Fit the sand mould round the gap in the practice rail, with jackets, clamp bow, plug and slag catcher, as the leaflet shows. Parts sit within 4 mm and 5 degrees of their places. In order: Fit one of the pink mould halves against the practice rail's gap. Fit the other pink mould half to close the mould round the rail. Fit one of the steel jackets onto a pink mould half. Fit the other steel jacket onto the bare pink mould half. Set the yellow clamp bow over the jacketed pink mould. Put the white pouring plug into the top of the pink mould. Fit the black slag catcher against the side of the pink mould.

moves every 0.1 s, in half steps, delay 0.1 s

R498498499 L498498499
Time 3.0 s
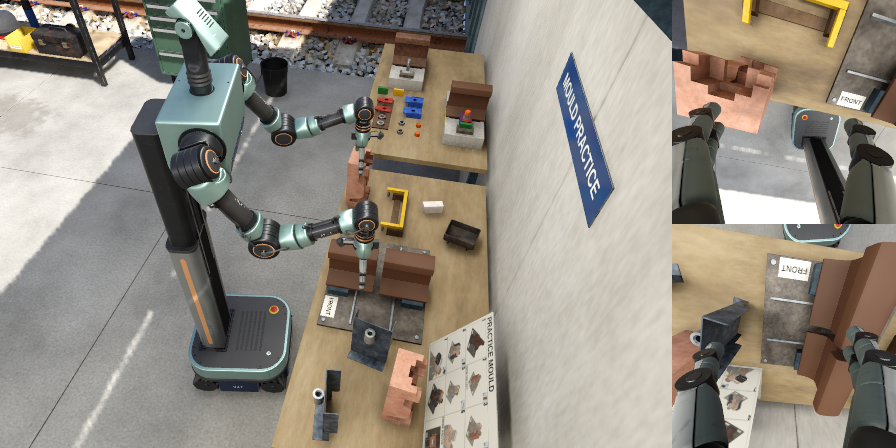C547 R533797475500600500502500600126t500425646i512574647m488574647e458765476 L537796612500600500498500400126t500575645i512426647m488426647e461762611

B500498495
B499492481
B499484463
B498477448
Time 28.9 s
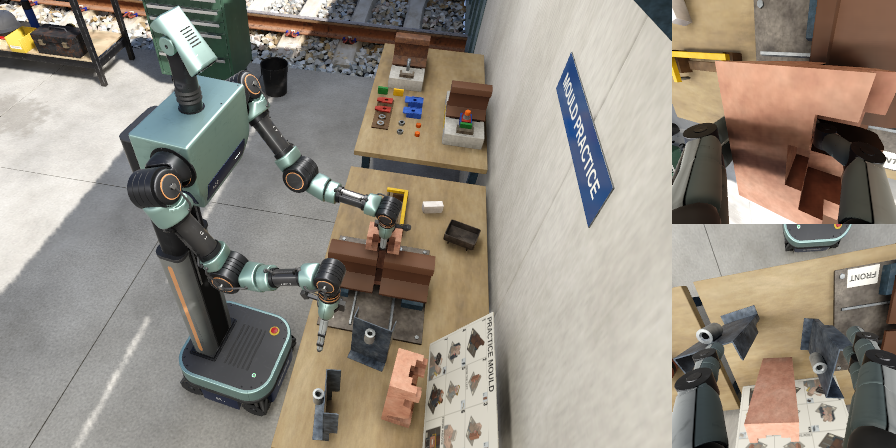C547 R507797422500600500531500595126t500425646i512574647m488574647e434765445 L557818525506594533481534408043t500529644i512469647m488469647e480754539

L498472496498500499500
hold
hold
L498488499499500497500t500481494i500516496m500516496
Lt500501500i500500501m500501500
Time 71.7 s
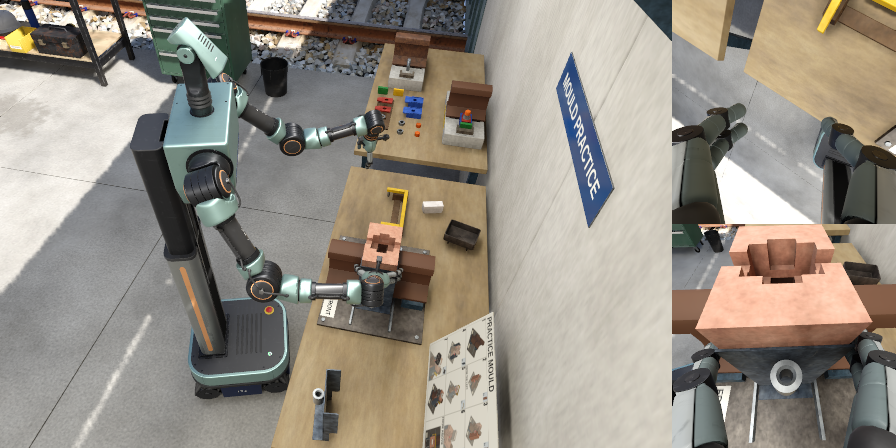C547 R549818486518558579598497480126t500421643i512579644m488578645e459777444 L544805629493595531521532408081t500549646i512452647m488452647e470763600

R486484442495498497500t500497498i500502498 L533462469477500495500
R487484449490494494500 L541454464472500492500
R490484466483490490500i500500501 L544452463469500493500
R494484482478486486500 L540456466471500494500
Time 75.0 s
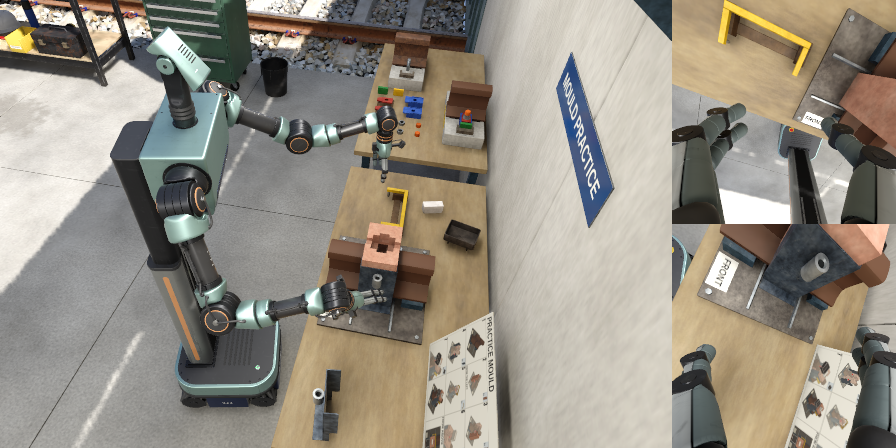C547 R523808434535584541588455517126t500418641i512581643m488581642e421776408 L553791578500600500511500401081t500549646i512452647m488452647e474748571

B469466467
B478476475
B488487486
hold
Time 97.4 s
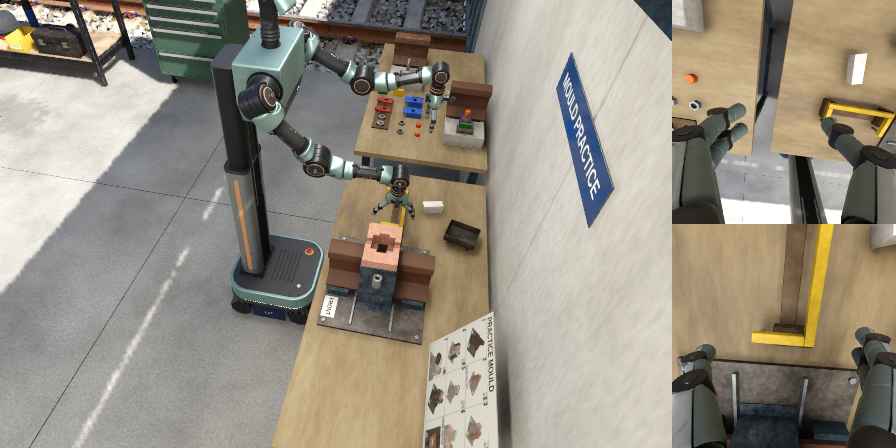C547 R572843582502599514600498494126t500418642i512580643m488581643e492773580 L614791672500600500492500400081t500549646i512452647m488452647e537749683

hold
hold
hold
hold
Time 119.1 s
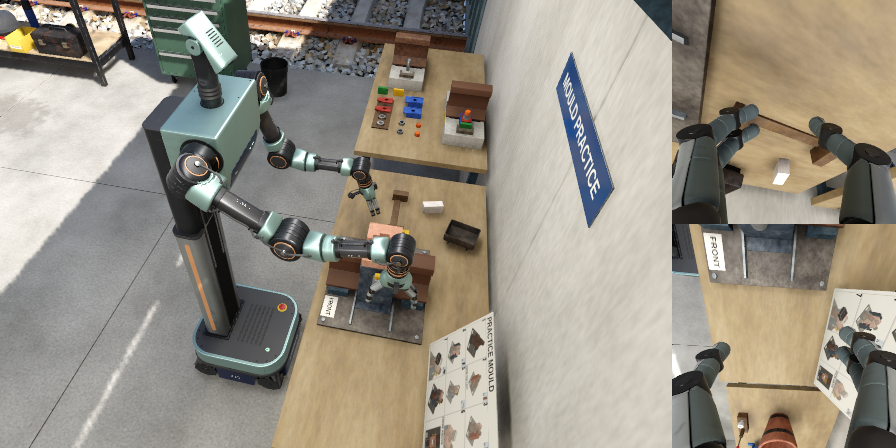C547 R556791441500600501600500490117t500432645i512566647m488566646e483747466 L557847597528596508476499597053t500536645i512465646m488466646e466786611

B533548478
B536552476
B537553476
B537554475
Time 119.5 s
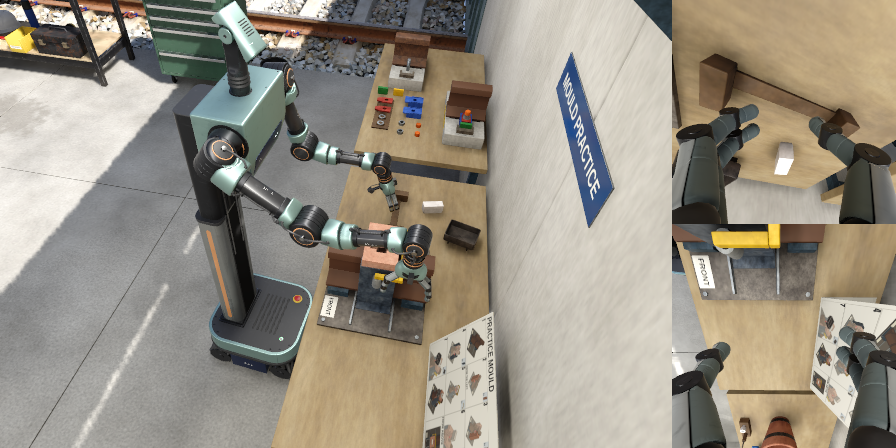C547 R569791450500600501599500484117t500432645i512566647m488566646e497747478 L580848605528596506483499598053t500536645i512465646m488466646e490786624

B536553475
B534550477
B531545480
B527539482
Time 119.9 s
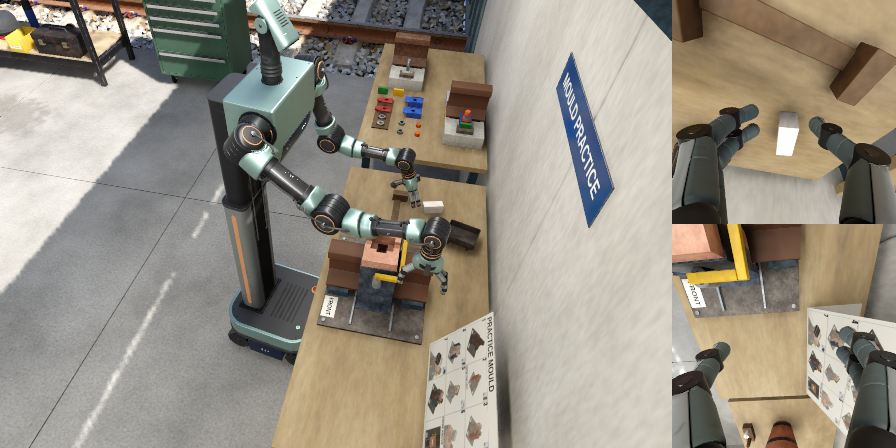C547 R582791457500600501597501477117t500432645i512566647m488566646e512748490 L604848611528596503490499599053t500536645i512465646m488466646e515786636

B521531486
R492498498500500500500 B514522490
R489496495 B509514493
hold
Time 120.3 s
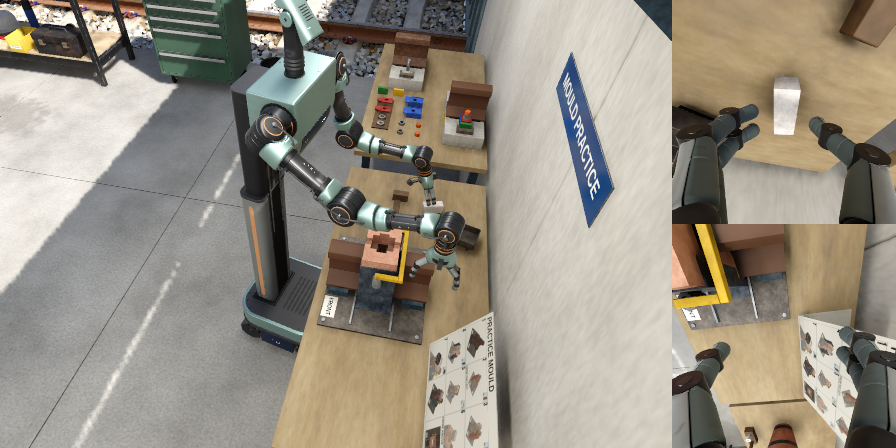C547 R589792461499600500596501473117t500432645i512566647m488566646e518748495 L617848613528596502493499600053t500536645i512465646m488466646e525786641

hold
hold
hold
hold
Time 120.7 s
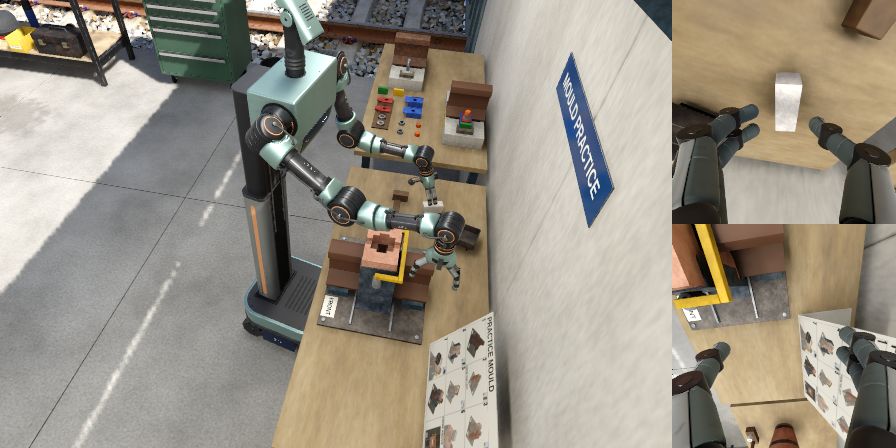C547 R588791460500600501596501473117t500432645i512566647m488566646e519748496 L617848613528596502494499600053t500536645i512465646m488466646e527786641

hold
hold
hold
hold
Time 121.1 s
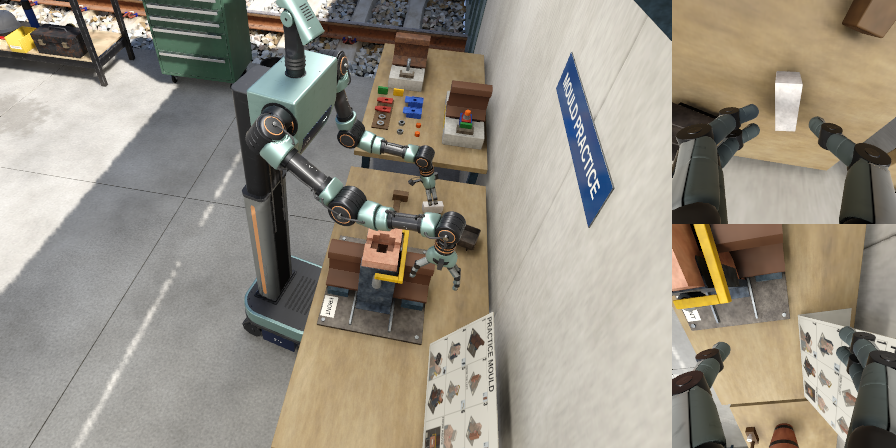C547 R589791461499600500596501473117t500432645i512566647m488566646e519748496 L618848613528596502494499600053t500536645i512465646m488466646e527786641

hold
L504514505
L513532510499498497500
L516546508
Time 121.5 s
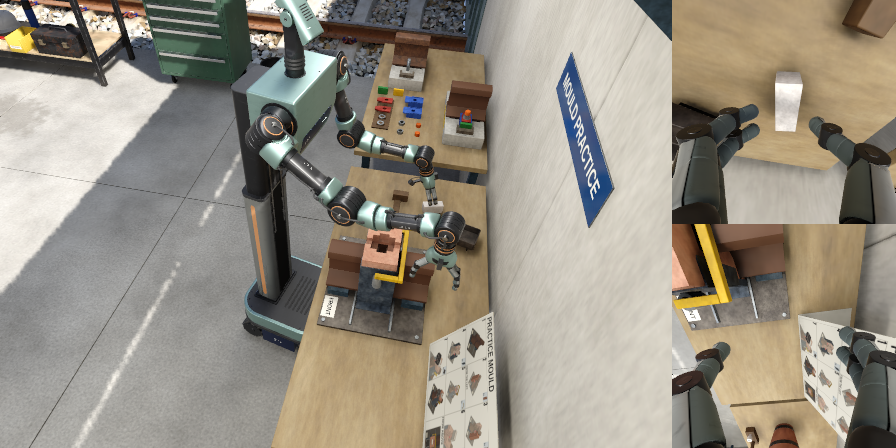C547 R589791460499600501596501473117t500432645i512566647m488566646e519748496 L618850613528596502494499600053t500536645i512465646m488466646e528786641

L514548504
L509538501
L504526500
L502512501
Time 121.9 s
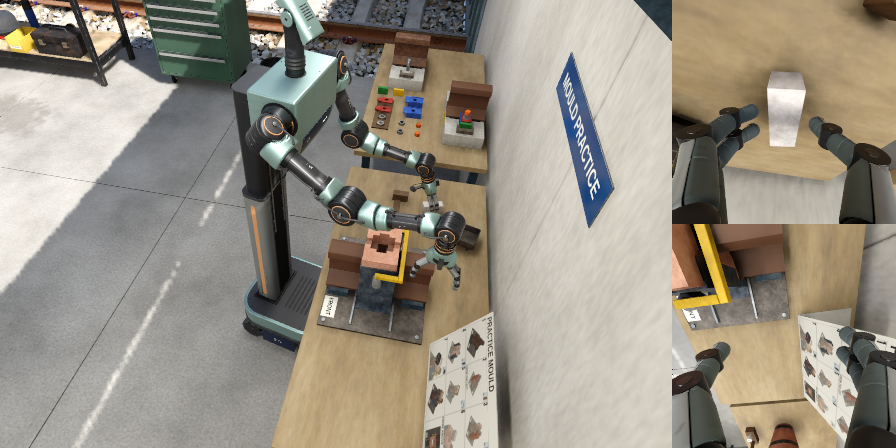C547 R589791460499600500596501473117t500432645i512566647m488566646e519748496 L622860614529596502493500600053t500536645i512465646m488466646e532785639

L500500500
hold
L497498501
Lt500496500i500504500m500504500
Lm500505500
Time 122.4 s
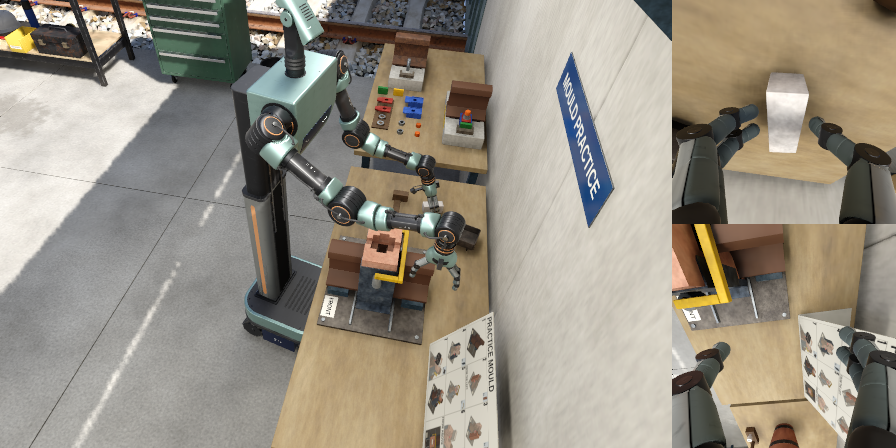C547 R589791460499600501596501473117t500432645i512566647m488566646e519748496 L622861614529596502493500600053t500535645i512466646m488466646e532785639

Lt500495500i500505500
Lt500496500i500504500m500505500
Lt500496500i500504500m500505500
Lt500496500i500504500m500505500
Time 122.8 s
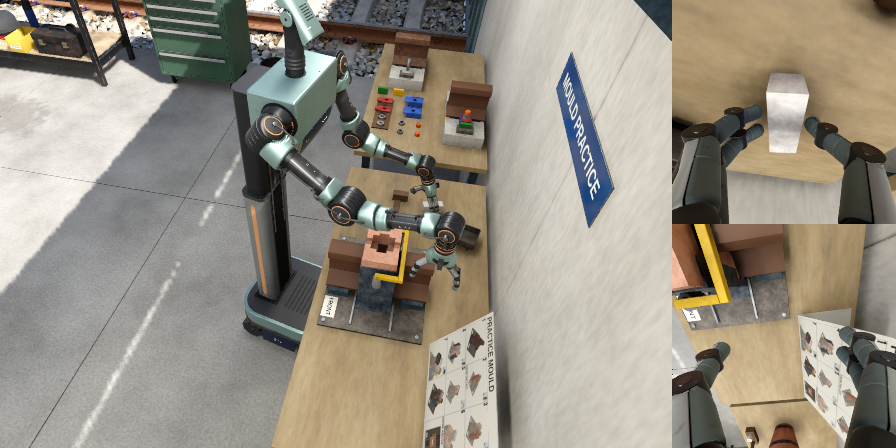C547 R589791460499600501596501473117t500432645i512566647m488566646e519748496 L622861614529596502493500600042t500530645i512471646m488472646e532785639

Lt500496500i500504500m500505500
Lt500496500i500504500m500505500
Lt500496500i500504500m500505500
Lt500496500i500504500m500505500
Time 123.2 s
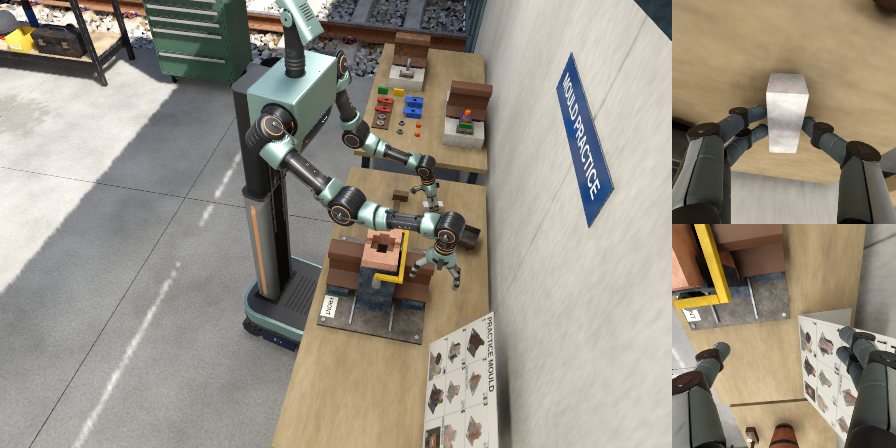C547 R589791460499600501596501473117t500432645i512566647m488566646e519748496 L622861614529596502493500600033t500526645i512475646m488477647e532785639

Lt500501500i500504500m500499500
Li500504500m500499500
Lt500493498i500504499m500506498
Lt500477492i500515495m500518494
Lt500465484i500524490m500527489
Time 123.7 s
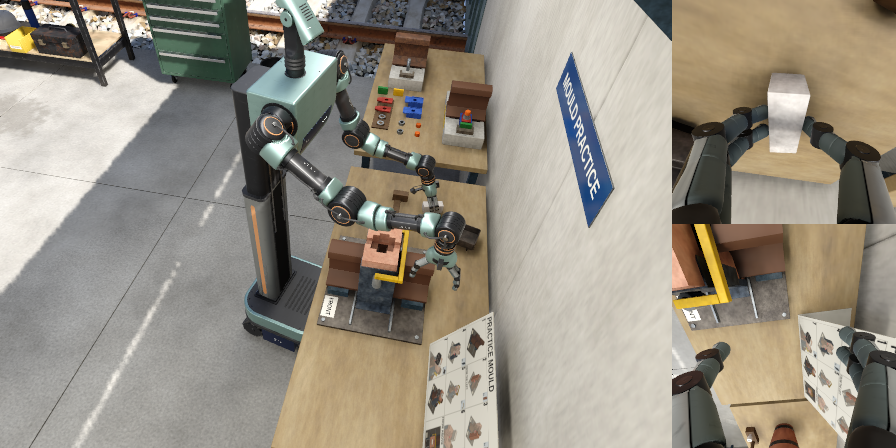C547 R589791460499600501596501473117t500432645i512566647m488566646e519748496 L622861614529596502493500600030t500525645i512478646m488478646e532785639

Lt500464481i500527488m500529488
L497494501i500528488m500530487
L498472499
L497446501500502500500
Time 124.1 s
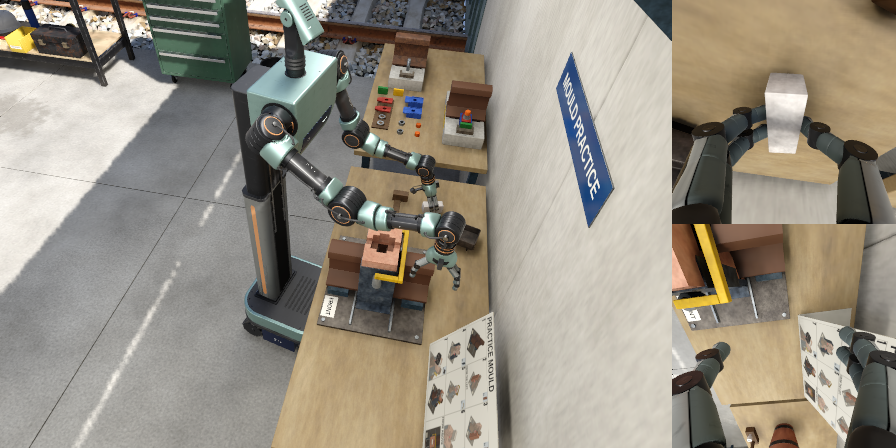C547 R589791460499600501596501473117t500432645i512566647m488566646e519748496 L622859614529596502493500600028t500523644i512478646m488478646e531785640

L487426502500512500500t500466482
L473412502500522500500
L464412501500528500500
L458416503500532500500
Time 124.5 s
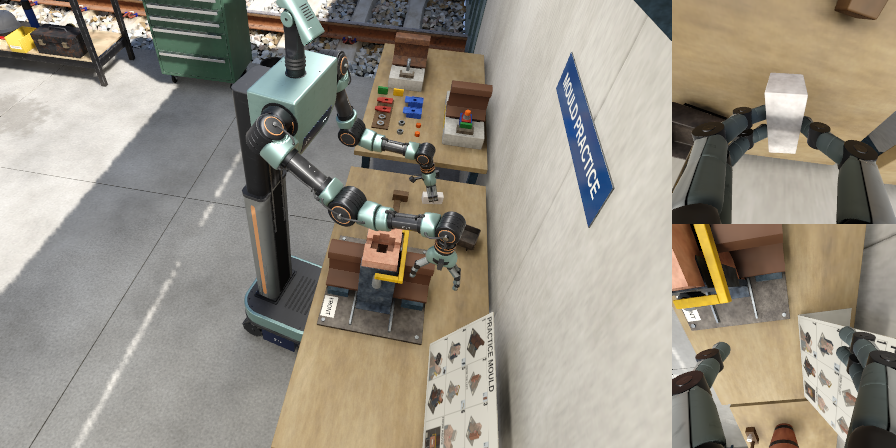C547 R589791460499600501596501473117t500432645i512566647m488566646e519748496 L617841614529596498507500600028t500523644i512478646m488478646e526786646

L452418501500534500500
L451416500500534500500
L449412499499534502500
L448412501499532502500
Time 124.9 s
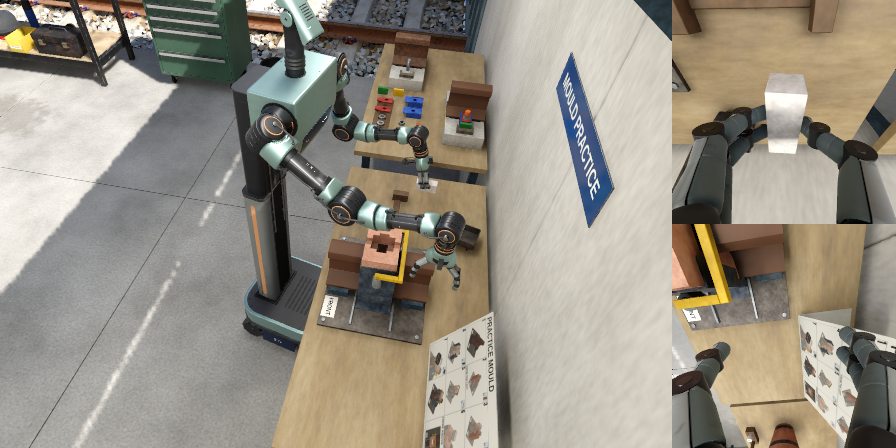C547 R589791460499600501596501473117t500432645i512566647m488566646e519747496 L607824614528596491532500595028t500523644i512478646m488478646e522786655

L446412500500534500500
L446414500500534500500
L447414498500534500500
L447412498500536500500
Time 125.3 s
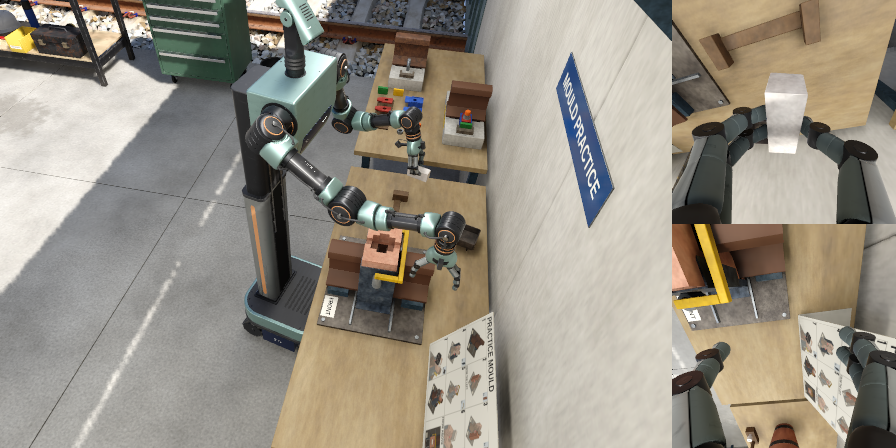C547 R589791460499600501596501473117t500432645i512566647m488566646e519747496 L595805614525595484555500584027t500523644i512478646m488478646e522782666

L447416498499534502500
L449418499499530502500
L460434501502524501500
L473454502502516501500
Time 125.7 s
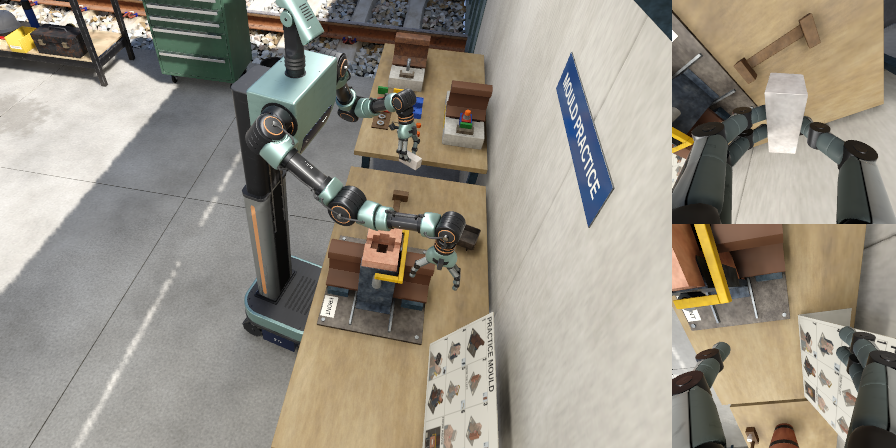C547 R589791461499600501596501473117t500432645i512566647m488566646e519747496 L586790613521596479571500571027t500522644i512478646m488478646e527777675

L486474501499508502500
hold
hold
hold
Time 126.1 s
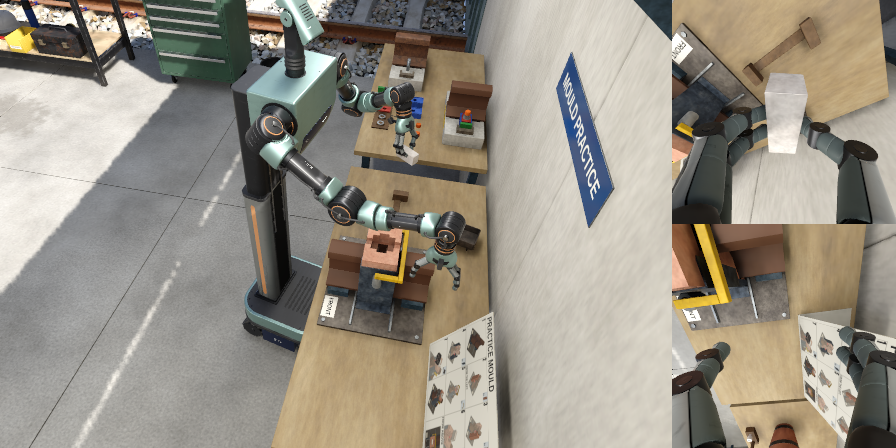C547 R589791460499600500596501473117t500432645i512566647m488566646e519747496 L583786613519596478575500567027t500523644i512478646m488478646e531773679

B500500498
B500500491
B500500481
B500500470
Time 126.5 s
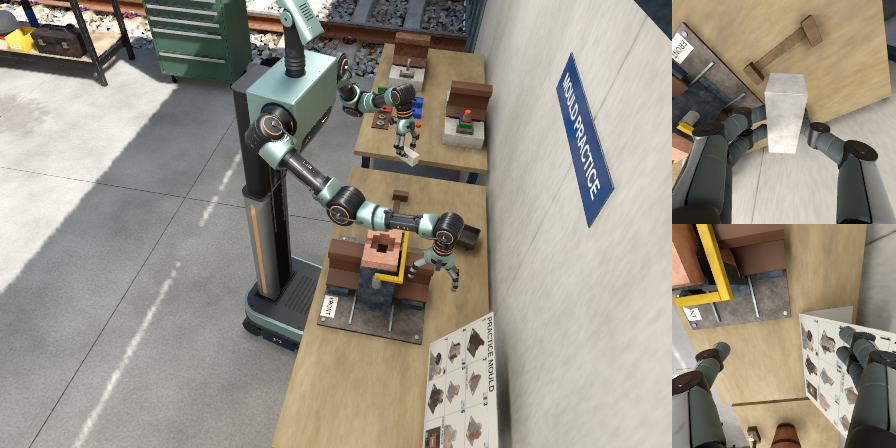C547 R585791457499600500595501470117t500432645i512566647m488566646e516747494 L584786610518596478576500564027t500523644i512478646m488478646e534773677

B500500461
B500500452
B500501444
B500501438
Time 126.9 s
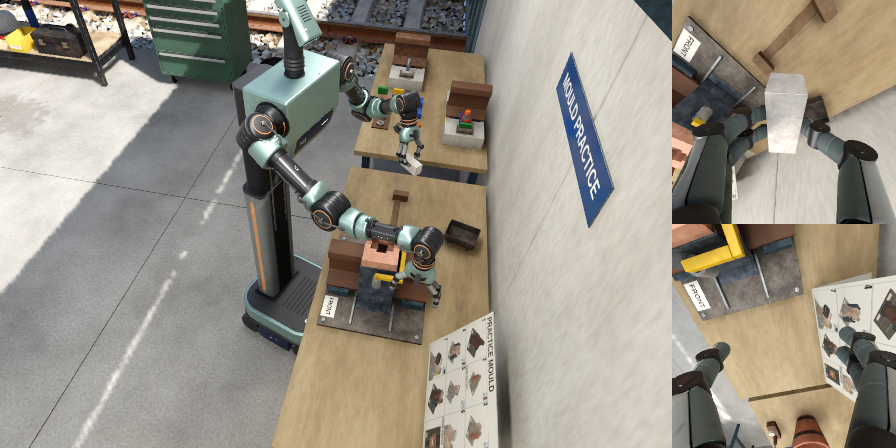C547 R565791442499600501590501457117t500432645i512566647m488566646e502747488 L586786593515596476585500553027t500523644i512478646m488478646e545773666

B499501432
B499500426
B500500424
B500500421
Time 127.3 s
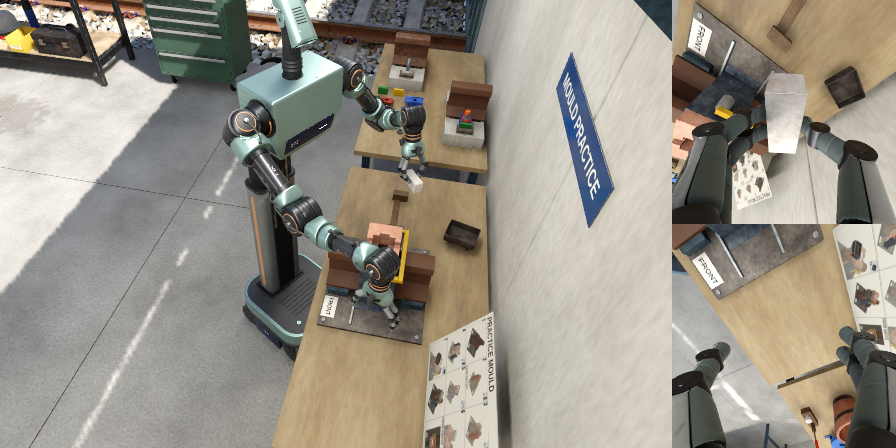C547 R530791424500600501578501438117t500432645i512566647m488566646e479748483 L583786567509596473594500533027t500523644i512478646m488478646e560773647

B500501421
B500501421
B500501421
B499500425
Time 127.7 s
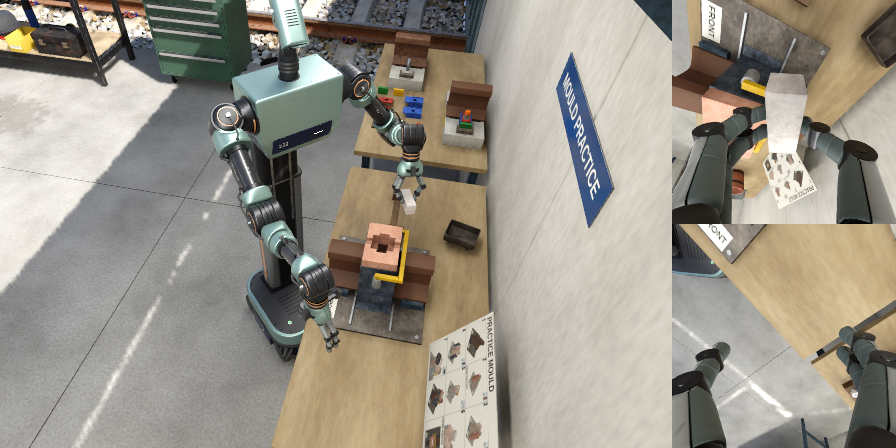C547 R488791413500600501561501421117t500432645i512566647m488566646e452748483 L574786540502596471600500510027t500522644i512478646m488478646e570773623

B499500430
B500500436
B500501441
B500501449
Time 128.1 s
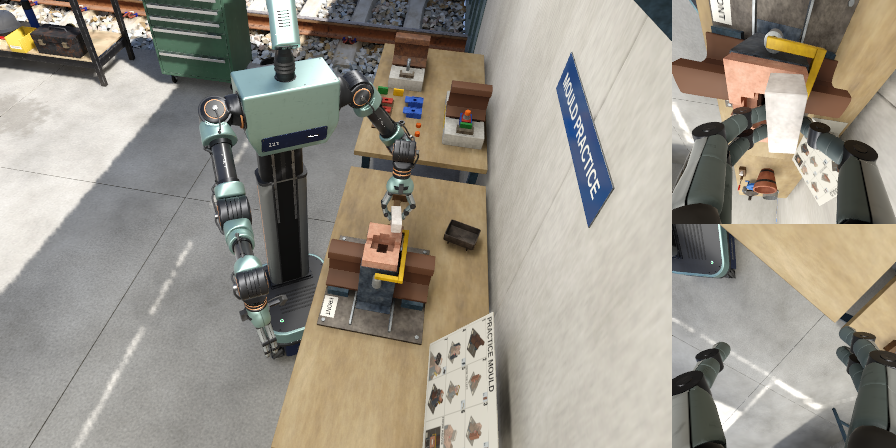C547 R452791412500600501545501410117t500432645i512566647m488566646e431748488 L561786519497596472599500490027t500522644i512478646m488478646e575773602

L501498503 B500501459
B500500468
B500500478
B500500488
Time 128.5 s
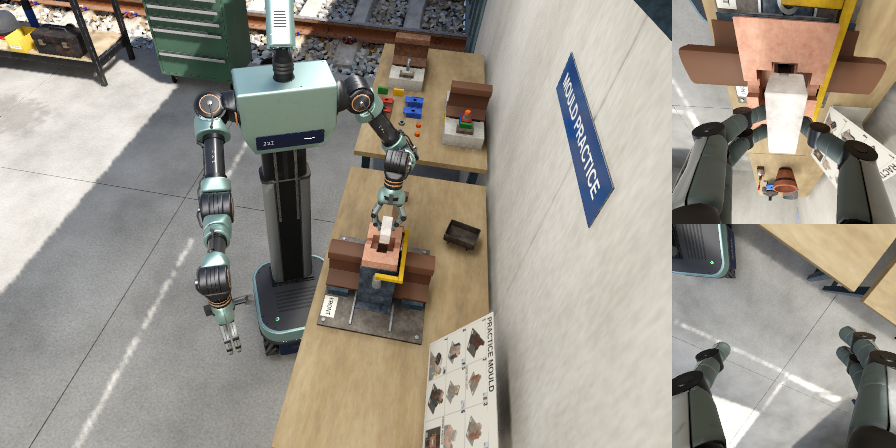C547 R435791415500600501536501407117t500432645i512566647m488566646e422748491 L554786511494596472598500480027t500522644i512478646m488478646e575774592

hold
hold
hold
hold
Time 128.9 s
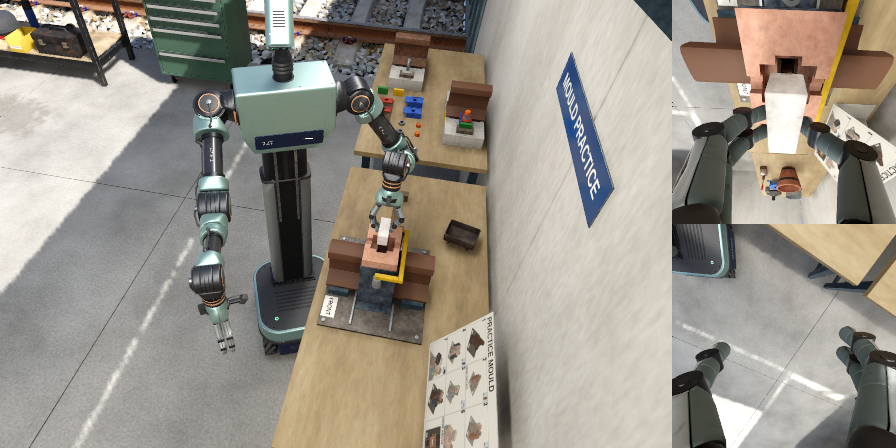C547 R433791415500600501535501406117t500432645i512566647m488566646e420748492 L553786509494596472598500479027t500522644i512478646m488478646e575774590

hold
hold
L500504504
L501514506
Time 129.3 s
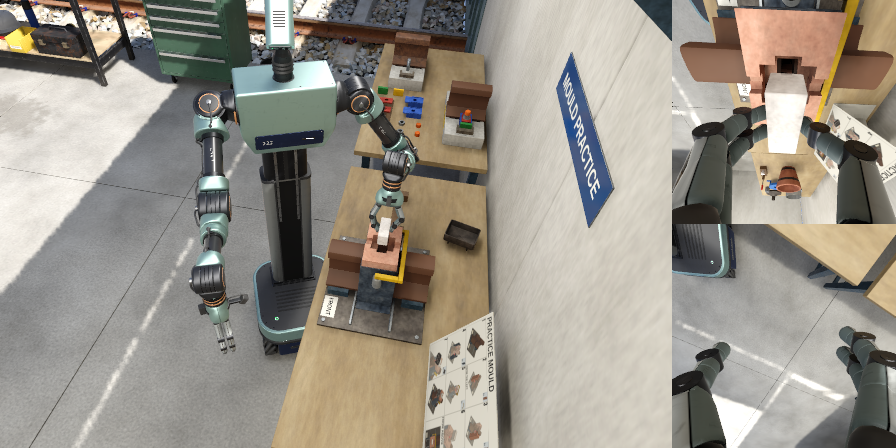C547 R433791415500600501535501406117t500432645i512566647m488566646e420747492 L553787510494596472598500479027t500522644i512478646m488478646e575773591

L501526506
L501532506
L500534504499500502500
L500534504
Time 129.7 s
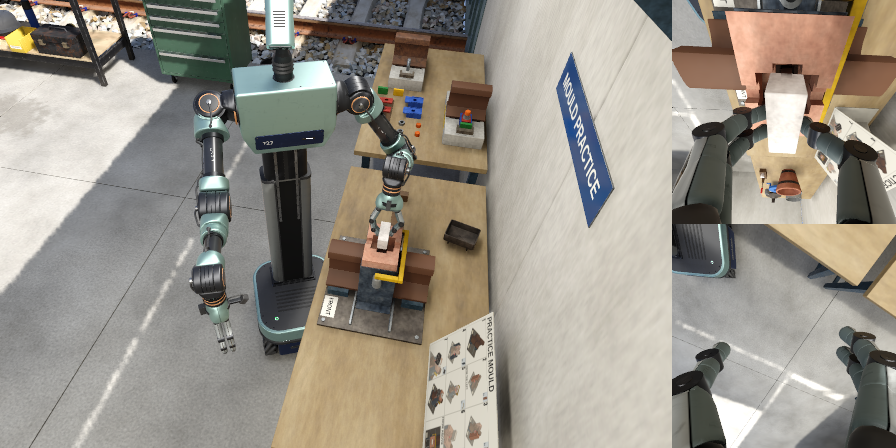C547 R433791415500600501535501406117t500432645i512566647m488566646e420747492 L554794510493596472598501479027t500522644i512478646m488478646e573775596

L500530504
L500526504
L498522503
L499516502
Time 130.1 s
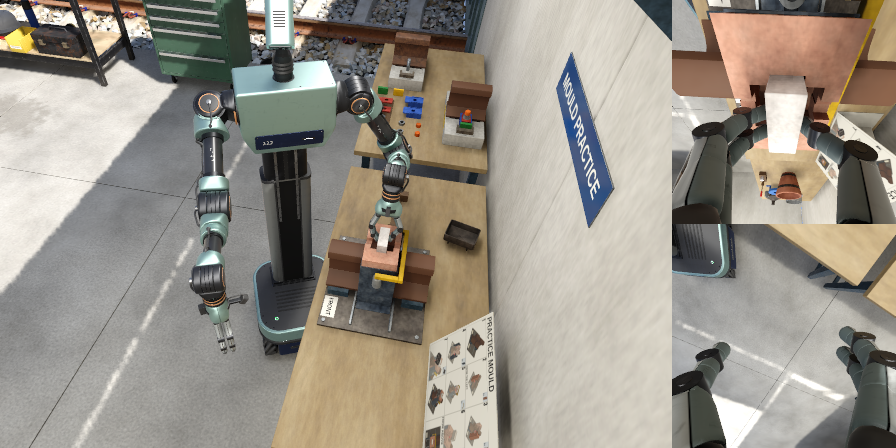C547 R433791415500600501535501406117t500432645i512566647m488566646e420747492 L554801510493596472598501479027t500523644i512478646m488478646e569776599

L499512502t500466483i500529487m500531486
L498510503
L500508504
L501504503
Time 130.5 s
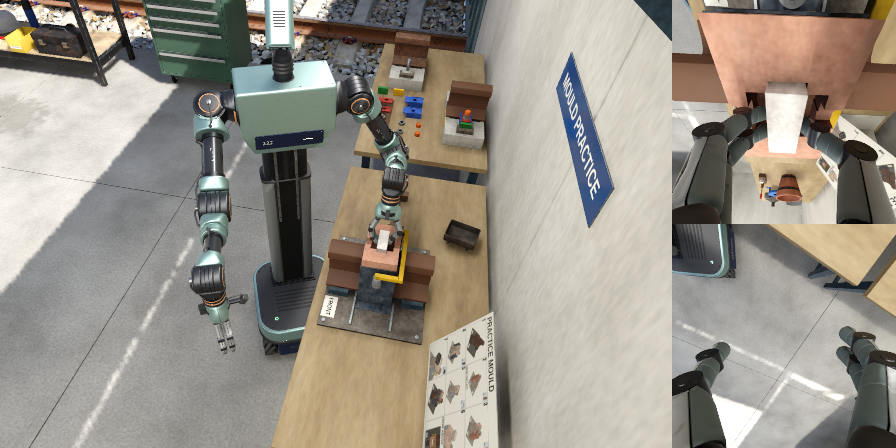C547 R433791415500600501535501406117t500432645i512566647m488566646e420747492 L554803510493596472598501479027t500523645i512478646m488478646e568777600

L499500502
hold
hold
hold
L499500502t500482494i500515495m500516495
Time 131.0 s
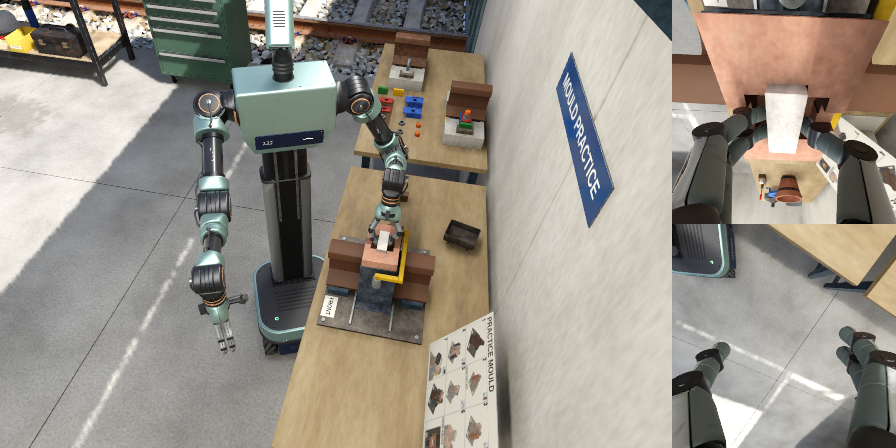C547 R433791415500600501535501406117t500432645i512566647m488566646e420747492 L554804510493596472598501479027t500523645i512478646m488478646e567778600

Lt500501500i500501500m500501500
Lt500501500i500499500m500499500
Lt500502500i500497500m500497500
Lt500502500i500496500m500496500
L501496503t500505500i500494500m500494500
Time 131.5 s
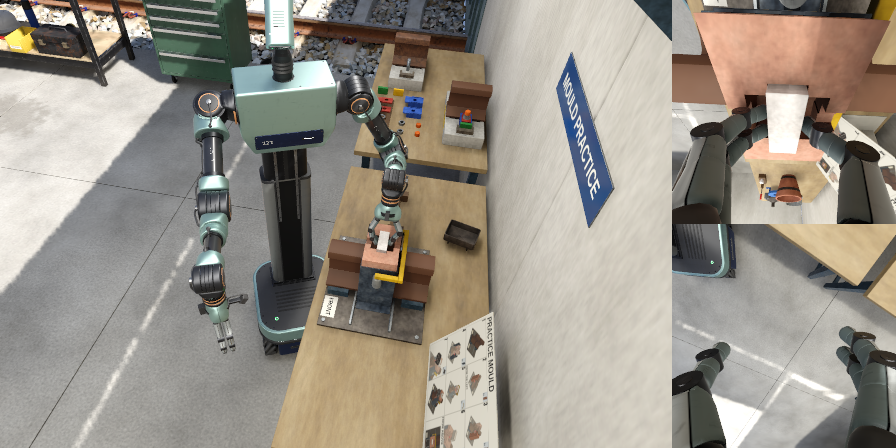C547 R433791415500600501535501406117t500432645i512566647m488566646e420747492 L554804510493596472598501479033t500526645i512476646m488476647e567778600

L500476504t500506500
L498456503t500504500
L499452502
L499456502
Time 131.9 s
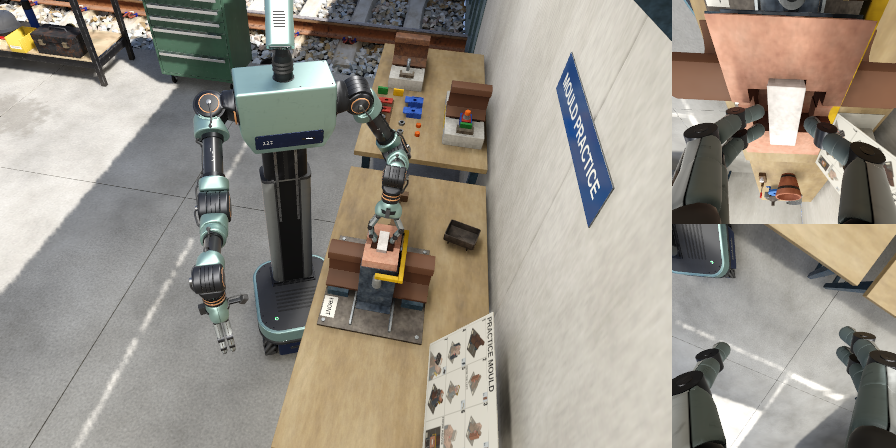C547 R433791415500600501535501406117t500432645i512566647m488566646e420747492 L554798510493596472598501479043t500531645i512471646m488471647e571775598

L499474502
hold
hold
hold
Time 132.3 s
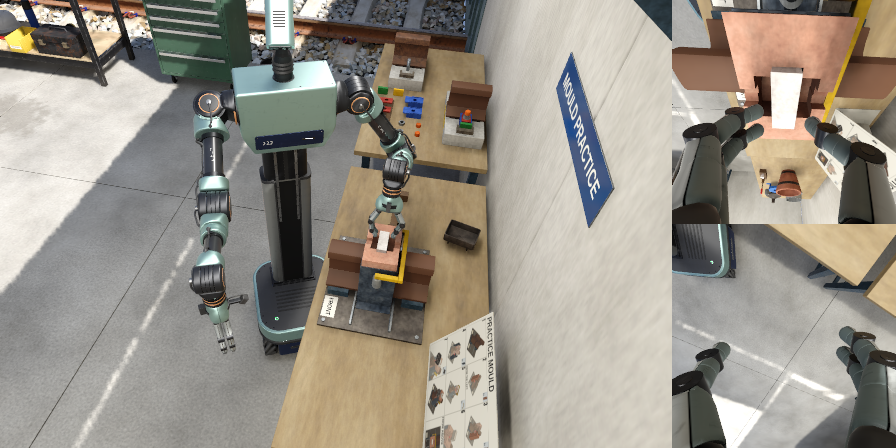C547 R433791415500600501535501406117t500432645i512566647m488566646e420747492 L554794510493596472598501479044t500531645i512470646m488470647e574774596

hold
Li500499500m500499500
Lt500511502i500488502m500488502
Lt500536500i500466500m500465500
Lt500557490i500442490m500442490
Lt500556482i500441482m500441482
Lt500539481i500460483
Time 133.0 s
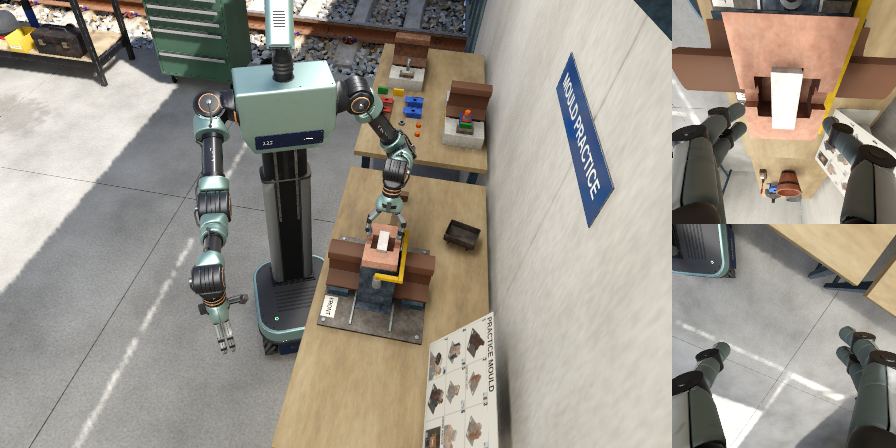C547 R433791415500600501535501406117t500432645i512566647m488566646e420747492 L554794510493596472598501479105t500562646i512441648m488440648e573774596

Lt500520486i500478486m500479486
Li500491493m500492493
Lt500506494
hold
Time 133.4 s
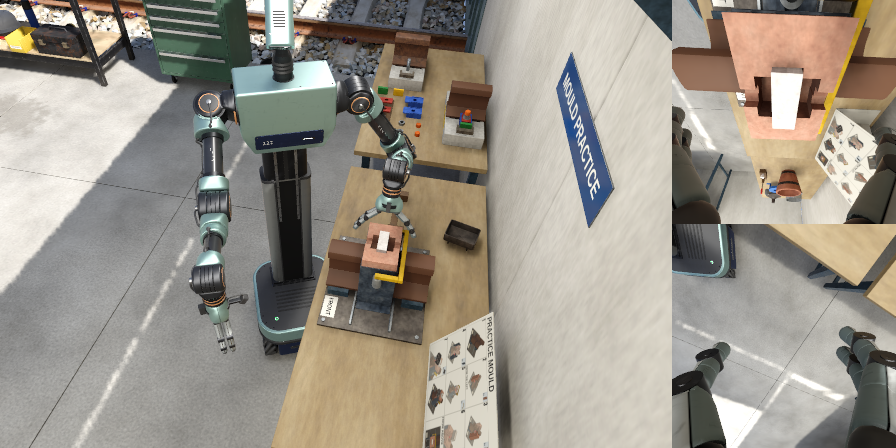C547 R433791415500600501535501406117t500432645i512566647m488566646e420747492 L554794510493596472598501479126t500600628i512399630m488400630e573774596

L501492503t500496504i500506504m500506504
L503474502t500488510i500513508m500513508
L512460503501500498500t500488510i500513508m500513508
L539468501507504497500t500487510i500512508m500511508
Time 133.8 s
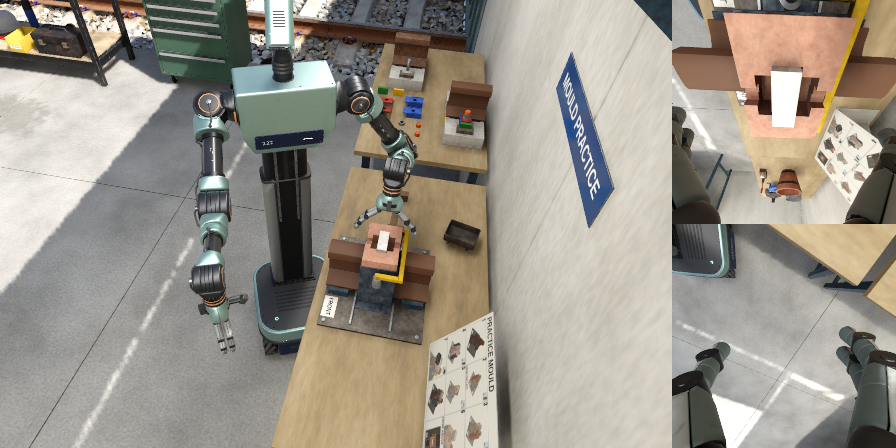C547 R433791415500600501535501406117t500432645i512566647m488566646e420747492 L554791510493596472598501479126t500595632i512407634m488407635e578771594

L567486502511506497500t500494504i500503501m500503501
L588508502515506498500t500483509i500512506m500512506
L598524504517506496500t500497502i500503502m500505502
L598530509518506494500t500485506i500513506m500514506
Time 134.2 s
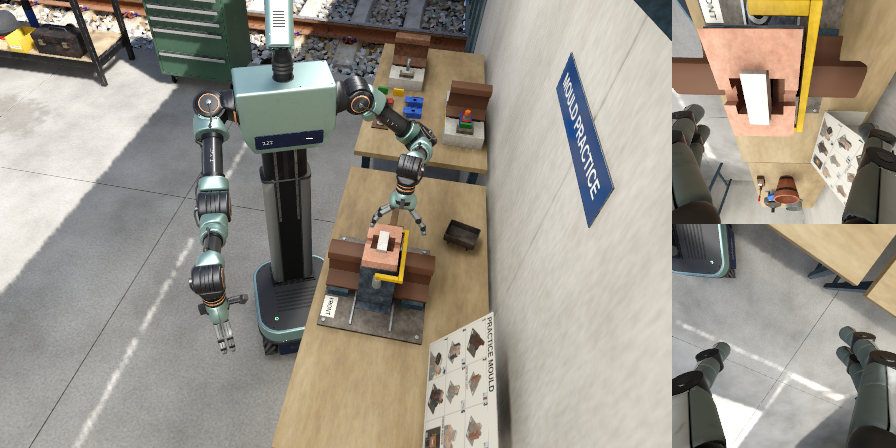C547 R433791415500600501535501406117t500432645i512566647m488566646e420747492 L570790510494598481597501475126t500582641i512417640m488418641e593754595

L597532515518508494500t500505498i500498500m500497499
L595532521518508494500t500493503i500505502m500504502
L593532529517508492500t500508497i500494498m500493498
L590528537517508492500m500495498
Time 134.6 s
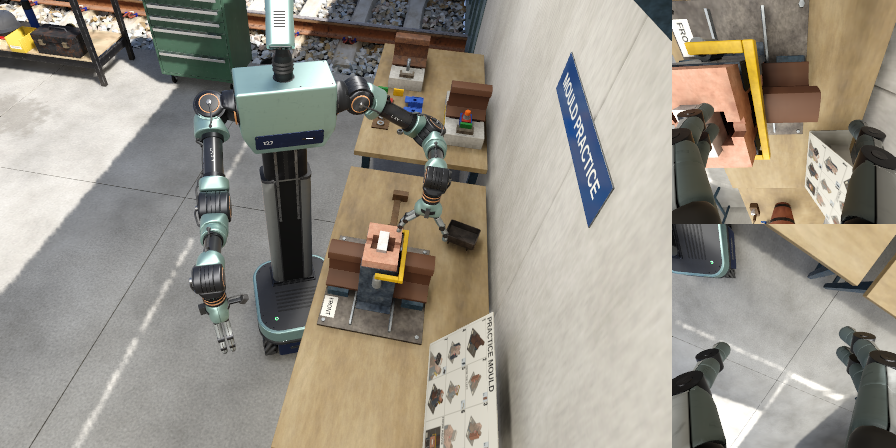C547 R433791415500600501535501406117t500432645i512566647m488566646e420747492 L592797514497600495595501470126t500578643i512421643m488421643e597749596

L592528545517508492500
L588530552517506492500t500503498
L581530555517506492500
L578534560516508493500
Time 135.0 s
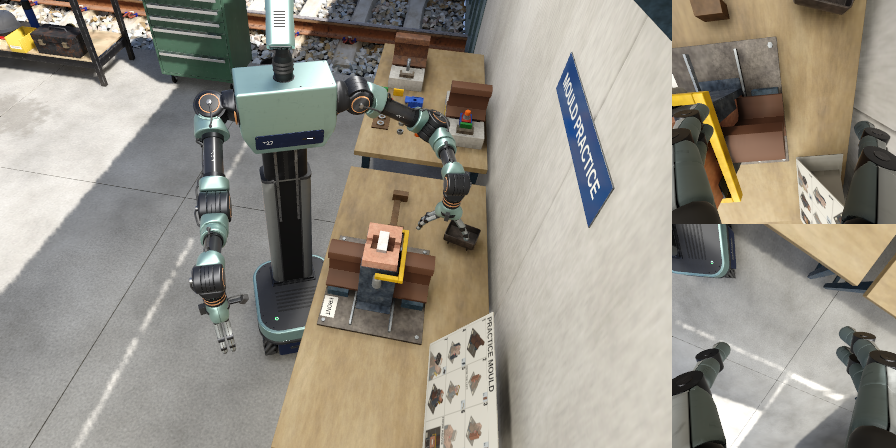C547 R433791415500600501535501406117t500432645i512566647m488566646e420748492 L609804522502600506594501465126t500584640i512416641m488416641e599744598

L572538563514508492500
L563546565514508492500
L557554568514508492500
L549560570511506493500
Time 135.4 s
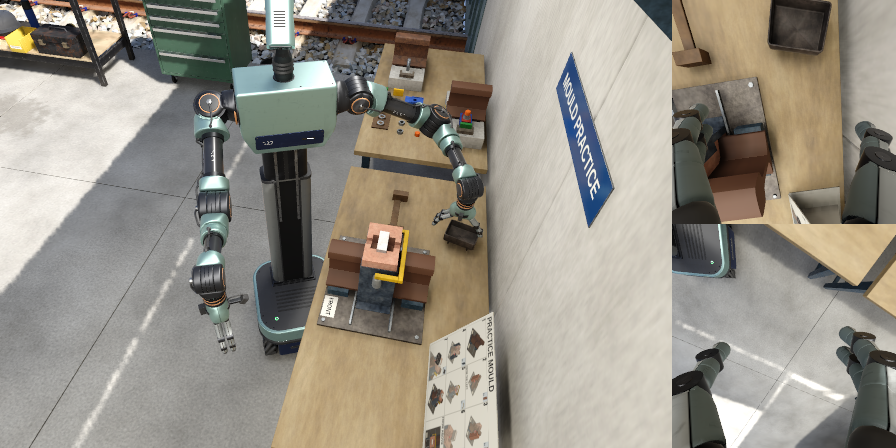C547 R433791415500600501535501406117t500432645i512566647m488566646e420747492 L628814537508598519591501459126t500585640i512416641m488416641e599742601

L542564568509504494500
L538568568508506495500
L533570568508506495500
L531572568509504494500
